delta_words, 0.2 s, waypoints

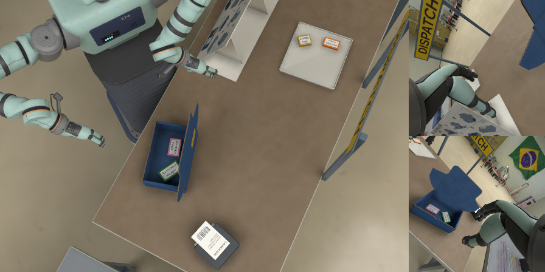R -431 1308 405, 13 99 -5, 92 -14 -37, 50, tips 13 8 104, 17 70 105, 4 71 105. L -96 1376 660, 7 97 25, -96 0 29, 78, tips 13 6 105, 18 -85 106, 4 -85 106. Base. Camera 2422, -6 95 30, 100 6 0

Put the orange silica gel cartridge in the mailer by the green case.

R right 0 tipaway 0 open 1i500500500m500500500 L right 50 up 2 away 23 tipaway 0t500500500i500500500m500500500 B500500500
